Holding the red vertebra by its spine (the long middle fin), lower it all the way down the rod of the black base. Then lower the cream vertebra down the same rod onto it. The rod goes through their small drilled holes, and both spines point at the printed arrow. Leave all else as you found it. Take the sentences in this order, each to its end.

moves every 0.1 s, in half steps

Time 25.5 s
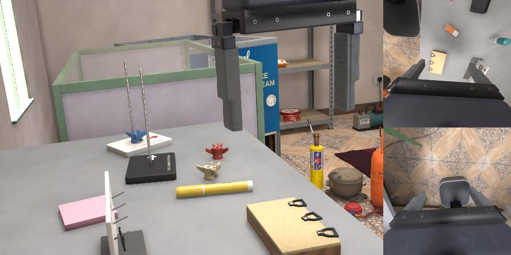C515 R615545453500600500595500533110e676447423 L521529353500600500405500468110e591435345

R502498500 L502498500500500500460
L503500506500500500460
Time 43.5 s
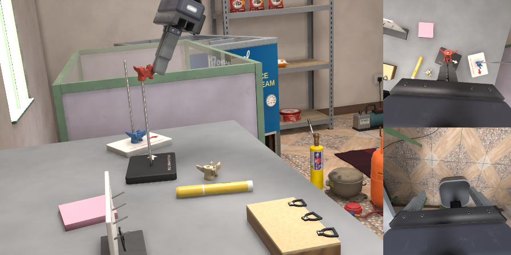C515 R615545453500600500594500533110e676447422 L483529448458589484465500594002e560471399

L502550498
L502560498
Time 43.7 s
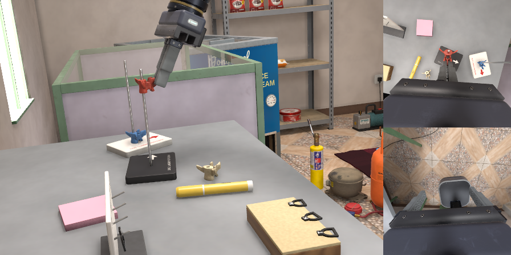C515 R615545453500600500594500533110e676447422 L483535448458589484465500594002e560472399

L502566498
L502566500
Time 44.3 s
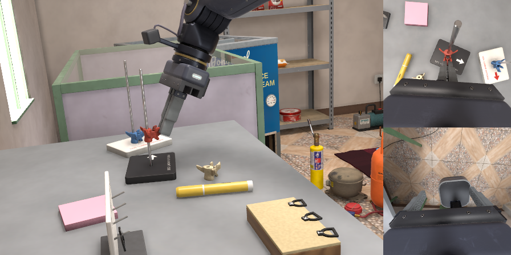C515 R615545453500600500594500533110e676447422 L483559448458589484465500594002e557479401

L502554500
L502542500
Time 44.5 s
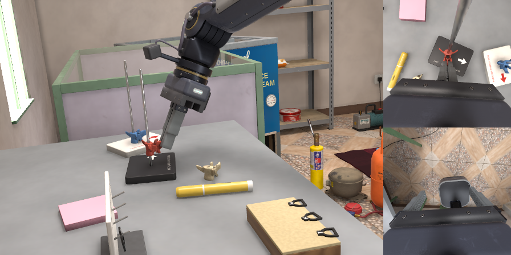C515 R615545453500600500594500533110e676447422 L483564448458589484465500594002e556482402

L502530500
L504520498
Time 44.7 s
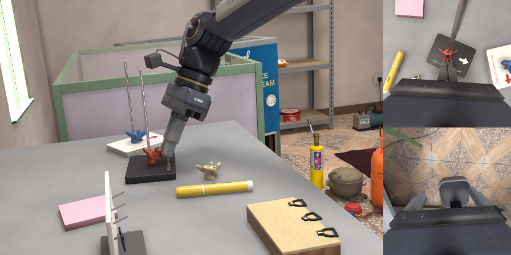C515 R615545453500600500594500533110e676447422 L483568448458589484465500594002e556484403

L504510498
L502504500
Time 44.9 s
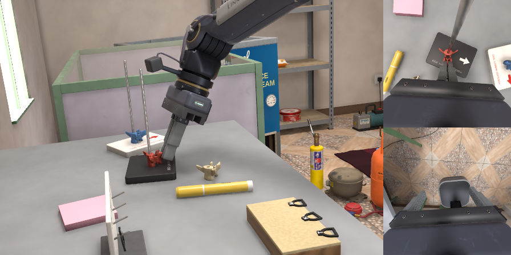C515 R615545453500600500595500533110e676447422 L483569448458589484465500594002e556485403

L502502500
hold
hold
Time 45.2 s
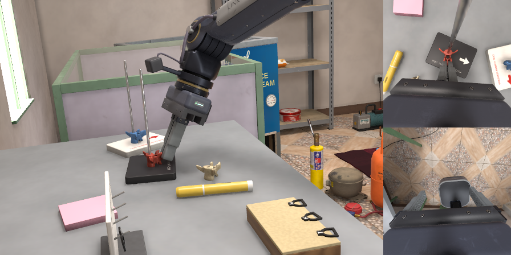C515 R615545453500600500595500533110e676447422 L483569448458589484465500593002e556485403

L504500498502500500512
hold
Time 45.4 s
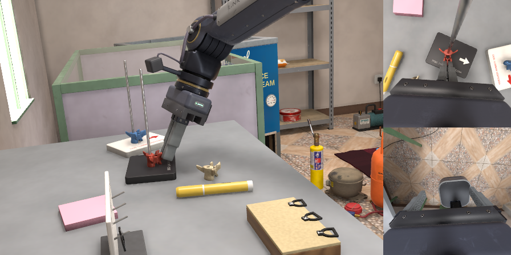C515 R615545453500600500595500533110e676447423 L483569448457589484464500593002e556485403

hold
hold
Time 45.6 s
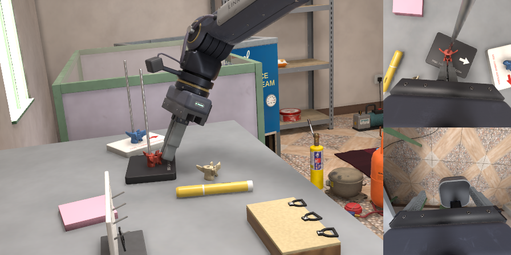C515 R615545453500600500595500533110e676447423 L483569448457589485465499594002e556484403

hold
hold
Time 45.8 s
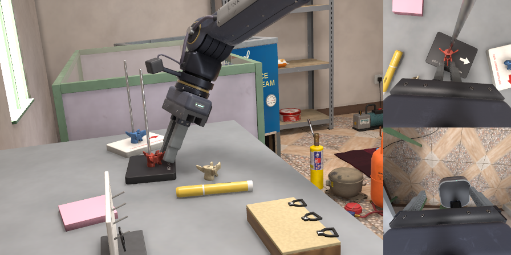C515 R615545453500600500595500533110e676447423 L483570448458589484465499593014e556485403

L502496500
L504496501
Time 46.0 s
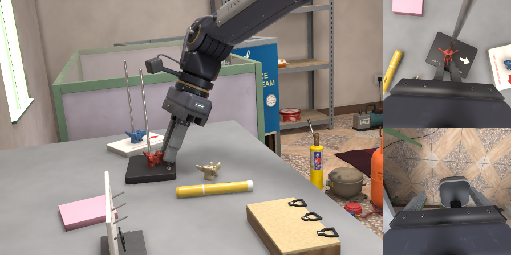C515 R615545453500600500594500533110e676447422 L483570448458589485465499593014e556485403

L507496505
L509496509
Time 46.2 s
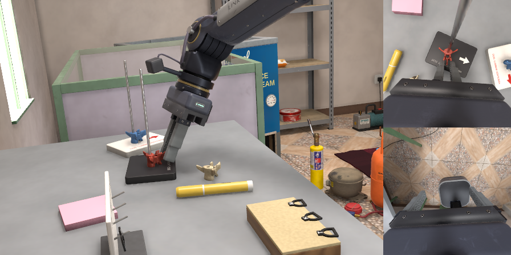C515 R615545453500600500594500533110e676447422 L483569448458589485464499593014e556485403

L508496513
L502496514
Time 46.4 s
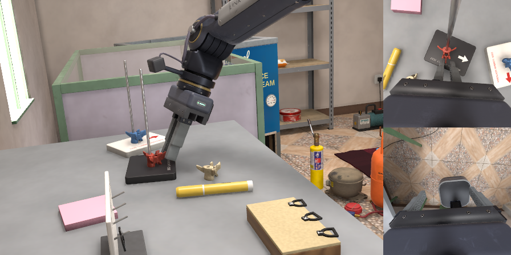C515 R615545453500600500595500533110e676447422 L484569450458589484464499593014e556485404

L498496514
L494498513
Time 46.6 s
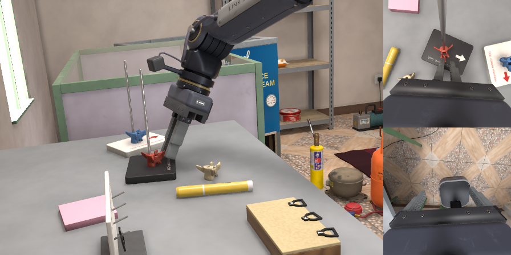C515 R615545453500600500595500533110e676447422 L484569451458589484464499593014e556487405

L491498511
L487498510
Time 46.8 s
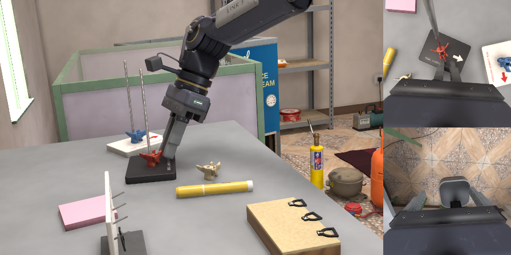C515 R615545453500600500594500533110e676447422 L482569453458589484464499593014e556490406

L487496508
L486498504
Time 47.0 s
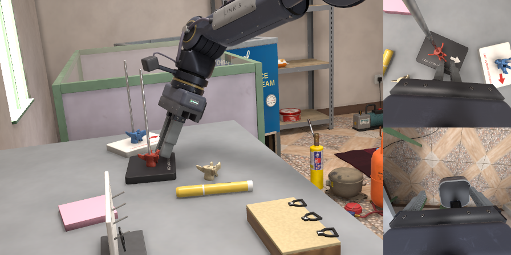C515 R615545453500600500594500533110e676447422 L481569454458589484464499593014e556493407

L490498501
L492498501
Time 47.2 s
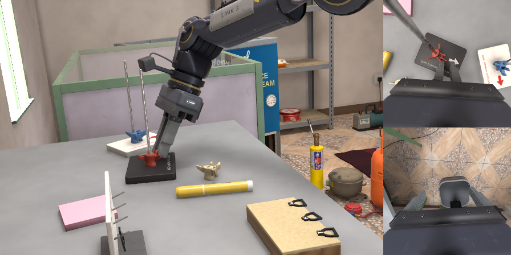C515 R615545453500600500594500533110e676447422 L479569454458589484464499593014e555495407

hold
hold
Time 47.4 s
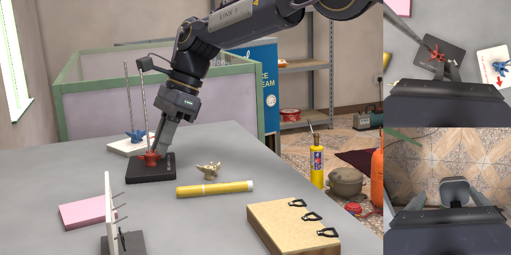C515 R615545453500600500594500533110e676447422 L479569455458589484465499593014e555497408

L502496498
hold
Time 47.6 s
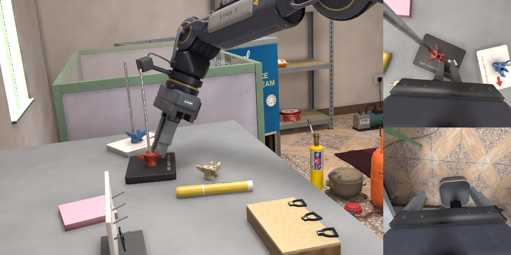C515 R615545453500600500595500533110e676447422 L479569455458589485465499593014e555496408

hold
hold
